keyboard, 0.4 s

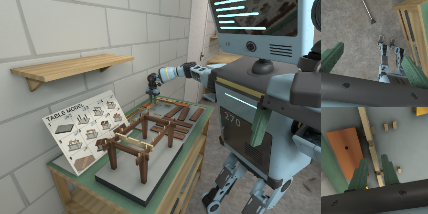R -57 567 1292, 0 100 0, 89 0 -46, 26. L 201 181 194, 0 100 0, -40 0 92, 110. Base. Camera 621, 1 43 90, 100 -1 0

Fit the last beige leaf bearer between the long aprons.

R> a1 f18
